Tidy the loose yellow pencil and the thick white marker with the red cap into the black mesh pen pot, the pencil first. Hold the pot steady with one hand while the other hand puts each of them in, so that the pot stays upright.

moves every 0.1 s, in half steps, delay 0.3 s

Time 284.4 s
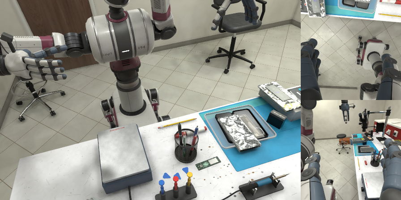C542 R423577390597507524524498403126t500425645i523574647m500574647r477574647e325586443 L569580438500600500403500474126t500576645i523426647m500426647r477426647e503537479

hold
Li500498499r500498499
Li500490495r500490495
Li500486493r500486493
Li500480489r500480489
Li500485491r500485491
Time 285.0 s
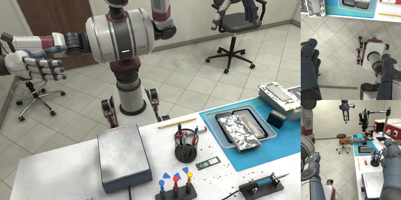C542 R423577390597507524524498403126t500425645i523574647m500574647r477574647e325586443 L569580438500600500403500474126t500576645i523424645m500426647r477424645e503537479

Li500487491r500487491
Li500491493r500491493
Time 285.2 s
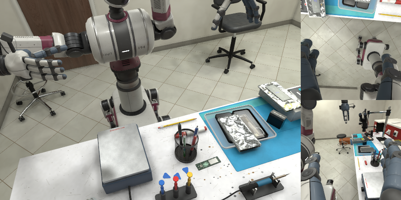C542 R423577390597507524524498403126t500425645i523574647m500574647r477574647e325586443 L569580438500600500403500474126t500576645i523412640m500426647r477412640e503537479

hold
Rt500501500i500499500m500499500r500499500 Lt500499500i500497497m500501500r500497497
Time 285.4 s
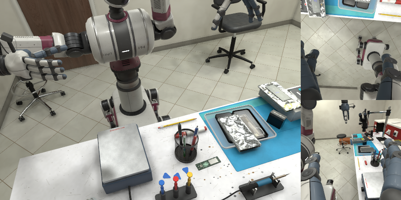C542 R423577390597507524524498403126t500425645i523574647m500574647r477574647e325586443 L569580438500600500403500474126t500576645i523404634m500426647r477404634e503537479

R507506497t500509500i500491500m500491500r500491500 L505514487496502501500t500491500m500509500
R516514491500502502500t500512500i500488500m500488500r500488500e504506491 L512536466490504500500t500488500m500512500
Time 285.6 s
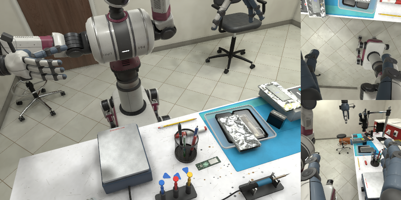C542 R423577390597507524524498403126t500425645i523574647m500574647r477574647e325586443 L569580438500600500403500474126t500576645i523399630m500426647r477399630e503537479

R523520487501504504500t500511500i500489500m500489500r500489500e507506485 L516556446485506501500t500489500m500511500
R526522483501504504500t500508499i500497499m500497499r500497499e509502486 L516564436481506502500t500491499m500511499
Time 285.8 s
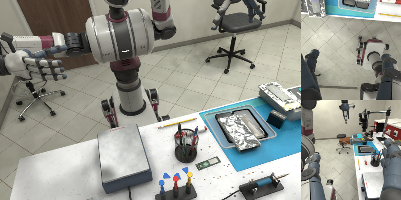C542 R423577390597507524524498403126t500427645i523571647m500571647r477571647e326586443 L569580437500600499403499474126t500573645i523399631m500429647r477400631e503537479

R530524484499504506500i500496499m500496499r500496499 L513568433479506503500t500493500m500511500
R533528483499504506500t500499500 L508574428477506503500t500493500m500511500
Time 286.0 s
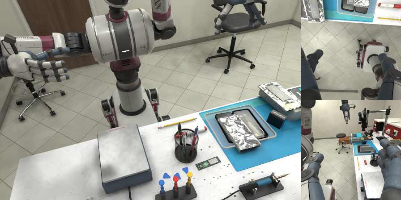C542 R426580389597508523523499403109t500435646i523562647m500562647r477562647e326586441 L571586432499600494403498477110t500565645i523401632m500437647r477401632e504538477

R535530481501506506500t500500499i500497500m500497500r500497500 L502576420473502502500t500494500m500512500
R537532480500506508500t500499500 L494576419470500504500t500493499m500512496
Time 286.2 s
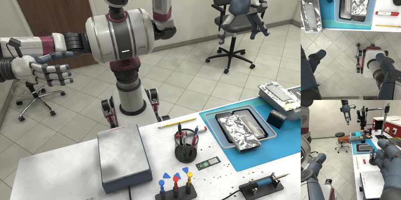C542 R429582387597510522522499402104t500439645i523561647m500561647r477561647e328586440 L572594424498599487402495479099t500561645i523401633m500444647r477401633e507539475

R539532480498506508500t500503501i500497501m500497501r500497501 L487572421470498506500t500493499m500512491
R542534479498506508500t500502500i500500501m500500501r500500501 L481572420470494506500t500492500m500513485e507514479
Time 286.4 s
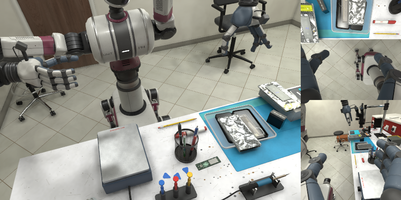C542 R433586385597512520520500402103t500438645i523558646m500558646r477558646e330585438 L573602416496597478402492481089t500557646i523401633m500450647r477401633e509541473

R540534476500506508500i500501500m500501500r500501500 L471570418468490507500t500491499m500511488e500514480
R540534476500508508500 L463566420468486507500t500491496m500511493
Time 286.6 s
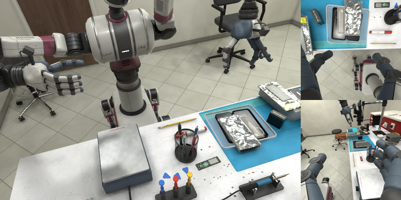C542 R437589383597516518518500402102t500438645i523558647m500558647r477558647e332583435 L571610407494594468402488482077t500554645i523401633m500459643r477401633e510542471

R542534479500508508500 L457558427467482509500t500490492m500510497
R542534479500508508500 L451550434469478509500t500491489m500511499
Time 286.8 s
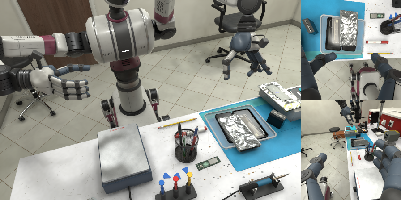C542 R441593380597519516516500401100t500440645i523558647m500558647r477558647e335582433 L568617398493590457403483480064t500550645i523401633m500468633r477401633e511544468

R542534477500506508500 L450542442471472510500t500487487m500506499
R542534479498506508500 L447534453475470511500t500489491m500505500e476502499
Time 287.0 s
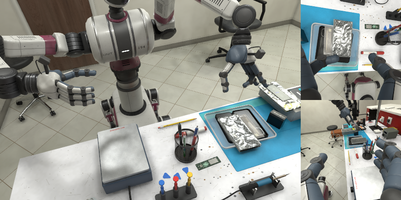C542 R445596378597521514514501401100t500440645i523558647m500558647r477558647e337582432 L565622392493586449405479478056t500545643i523401633m500472631r477401633e510544468

R542532479498508508500 L448526466479468512500t500491494m500504500e471500502
R540532478498508508500 L450520476483466511500t500494498e481492512
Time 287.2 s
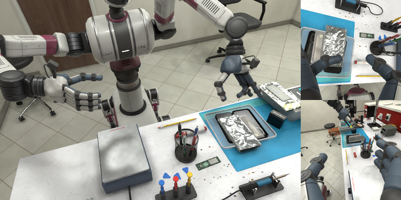C542 R451600375596524511511501401101t500440645i523558647m500558647r477558647e342580428 L559628383496578438409472470040t500536634i523401633m500479631r477401633e509545467

R540534476500508508500e537488480 L453514489489464512500t500495500e495484521
R542534477500508508500 L455510500493462513500t500493501e494480527
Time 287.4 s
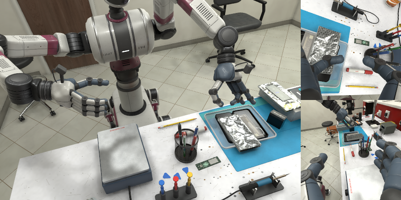C542 R454603373596526510510501400101t500440645i523558647m500558647r477558647e343580427 L555631380499574433413467464033t500531630i523401633m500480631r477401633e508545466

R544532479498506508500 L457508511497462512500e492482527
R542534479501506506500 L457508519504464511500t500495500
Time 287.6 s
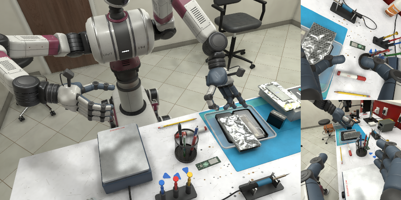C542 R458607371595529507507501400101t500440645i523558647m500558647r477558647e347579424 L549632378505571429420461455028t500527628i523401633m500482631r477401633e506545467

R542534477501508506500 L460508524508464512500t500500499m500501500
R542534477498508508500 L461510528510464512500t500499498i500498498m500504498r500498498
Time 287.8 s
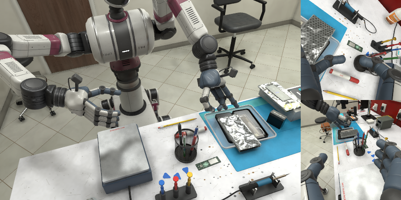C542 R463610368595532505505501400101t500440645i523558647m500558647r477558647e351578422 L545633378512570429429456445024t500524629i523401633m500483631r477401633e505543470

R542532479498508508500 L460510530512466511500t500498500i500496496m500499500r500496496
R542532479501508506500 L460512532516468512500t500498500i500497497m500502499r500497497
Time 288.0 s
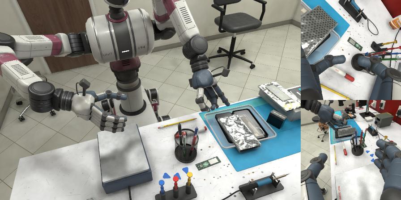C542 R467614366594534503502502400101t500440645i523558647m500558647r477558647e356578419 L540634380519572433439455435021t500522629i523401633m500483631r477401633e504541473

R542534479501506506500 L458516534517468514500t500498501m500498501
R542534477498506508500 L454520531519470515500i500496496r500496496
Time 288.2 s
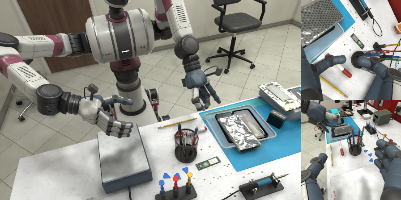C542 R473619363593538500499501400101t500440645i523558647m500558647r477558647e363578416 L535636385525576440453455424019t500521628i523402633m500485630r477402633e510538477

R540534478498506508500 L451522526521472517500i500496496r500496496
R537532480499506506500 L448524523522472519500
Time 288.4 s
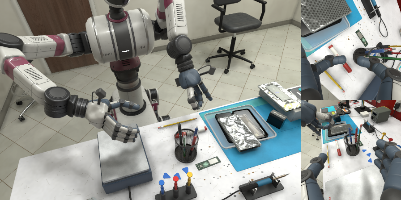C542 R478622360592540498497502400101t500440645i523558647m500558647r477558647e368579414 L531637388528581448465458416018t500520629i523402633m500484630r477402633e515538478

R535530479499506504500 L447526519524474520500
R533528481499506504500 L442528514524476520500e529528463
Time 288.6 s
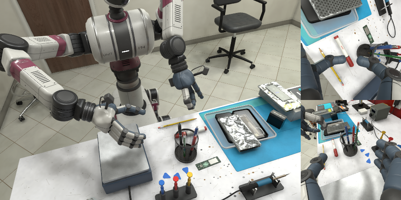C542 R481625358591542496495501400101t500440645i523558647m500558647r477558647e370579413 L527639391529584455473461412019t500520629i523402633m500483630r477402634e517538478

R530526484499506504500 L441530507522476521500i500496496r500496496e541538456
R528522484499504504500 L442530503521476523500e544546452
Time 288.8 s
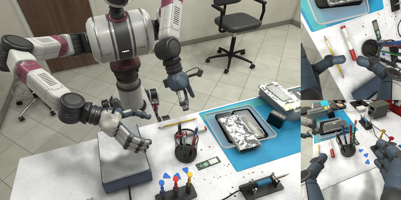C542 R486629356590544494493500400101t500440645i523558647m500558647r477558647e377580410 L519642394526591468488470405019t500520629i523403634m500483631r477403634e520541474

R525520487 L443530499521476525500e531548452
R521520488500502502500 L444530494521478525500e525550452
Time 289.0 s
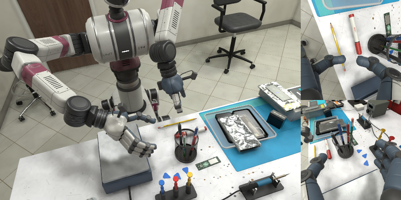C542 R489632354589545492491500400101t500440645i523558647m500558647r477558647e381581409 L513646395521595477499477403019t500520629i523403634m500483631r477403634e524545469

R517514489 L448526492518480522500i500496497e521546460
R516514491 L457522492516482520500r500496497e520544466
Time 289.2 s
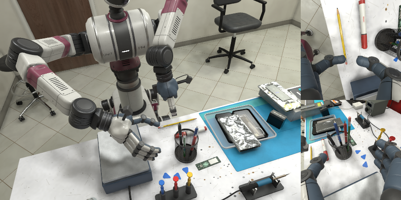C542 R492635352588547492490500400101t500440645i523558647m500558647r477558647e385583408 L507649396514598487510485402019t500520629i523403634m500483631r477403634e527550464

R512510494 L473516494511488515500e518534475
L488508497i500496496e512516490
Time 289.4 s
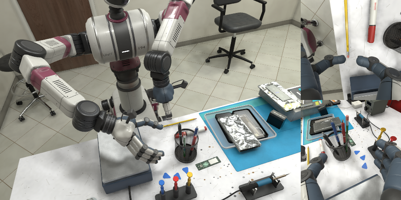C542 R494636351588547491490500401101t500440645i523558647m500558647r477558647e387584407 L501652395507600495518493402019t500520629i523403634m500483631r477403634e530555459

L498500502502500502500r500496496e500502498
Li500496497
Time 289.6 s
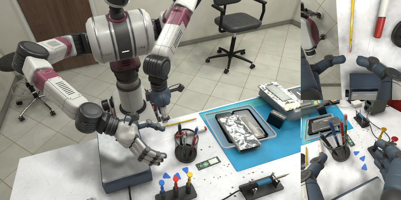C542 R495638350588547491490500401101t500440645i523558647m500558647r477558647e389585407 L497654394501600500524500403019t500520629i523401632m500483631r477402633e531559456

Li500497498r500496497
Li500496496r500497498
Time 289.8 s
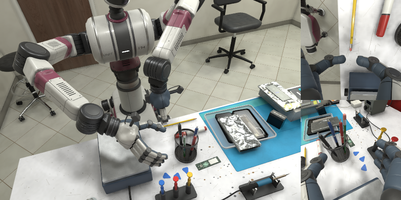C542 R495637350588547491490500401101t500440645i523558647m500558647r477558647e389585407 L497654395500600500524500403019t500520629i523401632m500483631r477400632e532559456

Li500499499r500496496
L504502501i500498498r500499499
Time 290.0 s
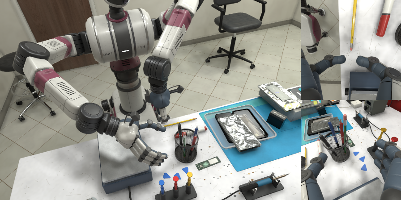C542 R495637350588547491490500401101t500440645i523558647m500558647r477558647e389585407 L497654395500600501524501403019t500520629i523399630m500483631r477401632e531559456

R500500500 L518514504r500498498
L533526509
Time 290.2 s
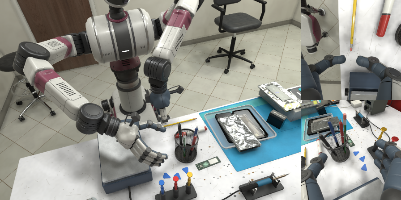C542 R495638350588547491490500401101t500440645i523558647m500558647r477558647e389585407 L497654394500600501524500403019t500520629i523399631m500483631r477398630e531559456

L542532512
L541534511
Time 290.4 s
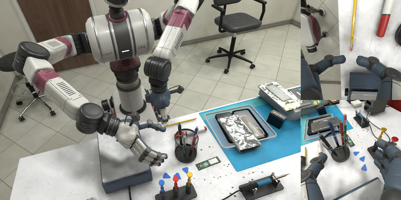C542 R495637350588547491490500401101t500440645i523558647m500558647r477558647e389585407 L498655395500600500524500403019t500520629i523399631m500483631r477399631e532559456

L527538508
L511538505
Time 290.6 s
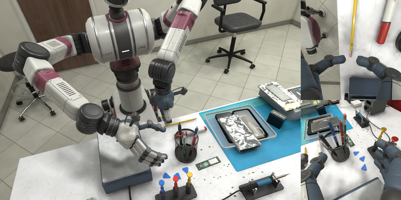C542 R495638350588547491490500401101t500440645i523558647m500558647r477558647e389585407 L503658396500600500524500403019t500520629i523399631m500483631r477399631e535560457

L503530503
L500520500
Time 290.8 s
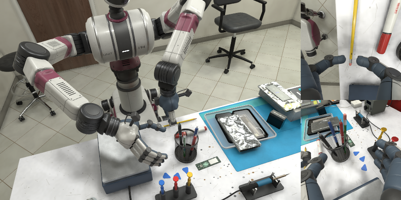C542 R495637350588547491490500401101t500440645i523558647m500558647r477558647e389585407 L506662397500600500524500403019t500520629i523399631m500483631r477399631e538562456

L500510500
hold
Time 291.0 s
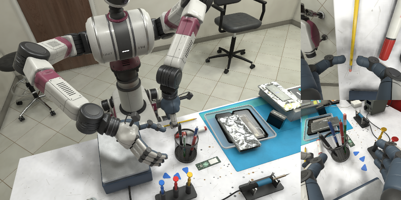C542 R495638350588547491490500401101t500440645i523558647m500558647r477558647e389585407 L506666397500600500524500403019t500520629i523399631m500483631r477399631e538563455

hold
hold
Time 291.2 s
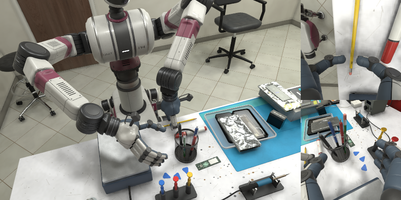C542 R495637350588547491490500401101t500440645i523558647m500558647r477558647e389585407 L506667397500600500524500403019t500520629i523399631m500483631r477399631e538564455

L500502500
L500506500
L500510500
L500510500
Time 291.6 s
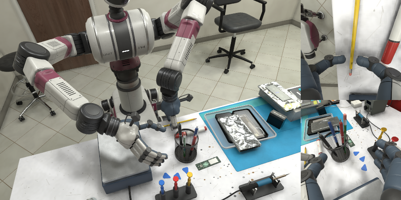C542 R495638350588547491490500401101t500440645i523558647m500558647r477558647e389585407 L507667397500600500524500403019t500520629i523399631m500483631r477399631e538564455

L500508500
L500508500
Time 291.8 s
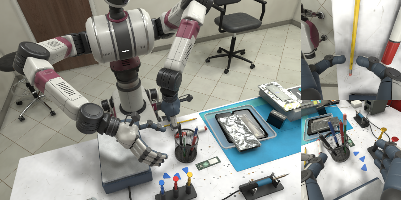C542 R495638350588547491490500401101t500440645i523558647m500558647r477558647e389585407 L507668397500600500524500403019t500520629i523399631m500483631r477399631e538564454

L500510500
L500500500
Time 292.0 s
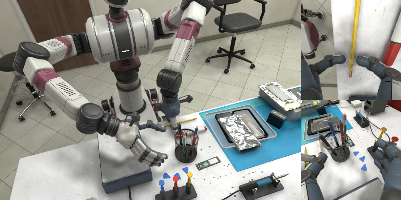C542 R495638350588547491490500401101t500440645i523558647m500558647r477558647e389585407 L507669397500600500524500403019t500520629i523399631m500483631r477399631e537565454

hold
hold
